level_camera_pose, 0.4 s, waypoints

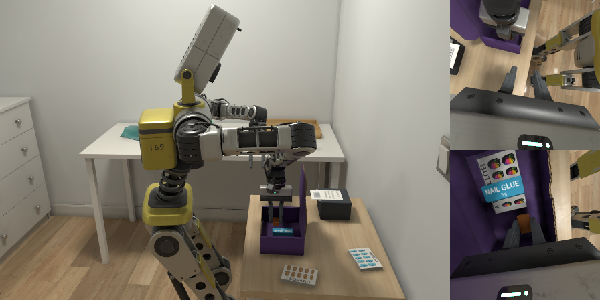R 159 741 1248, -2 98 -21, -99 0 10, 22. L 106 599 1415, -6 81 -59, -100 0 10, 33. Base. Camera 1543, -1 35 94, 100 3 0
R540685562498598479401500510022 L526650604494581441400500510033 B500500500

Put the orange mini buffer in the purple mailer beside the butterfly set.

R540691562498598479401500511034
